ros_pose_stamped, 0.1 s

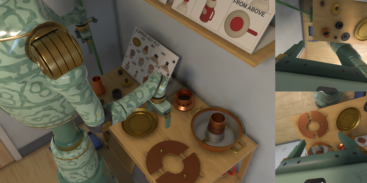R 363 -195 319, 0 0 -100, 0 100 0, 110. L 361 460 332, 0 0 -100, -13 -99 0, 110. Base. Camera -120 -834 1309, 36 60 -72, 81 -58 -7
right_pose: {position: {x: 0.3626, y: -0.1946, z: 0.3191}, orientation: {x: 0.000, y: -1.000, z: 0.000, w: 0.000}}
right_gripper: {position: 0.1100}
left_pose: {position: {x: 0.3606, y: 0.4600, z: 0.3323}, orientation: {x: 0.998, y: -0.067, z: -0.001, w: 0.002}}
left_gripper: {position: 0.1100}
base: {forward: 0.0000, left: 0.0000, turn_left: 0.000}

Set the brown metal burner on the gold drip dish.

left_pose: {position: {x: 0.3605, y: 0.4238, z: 0.2959}, orientation: {x: 0.996, y: -0.093, z: 0.001, w: -0.002}}
base: {forward: 0.0001, left: -0.0002, turn_left: 0.000}
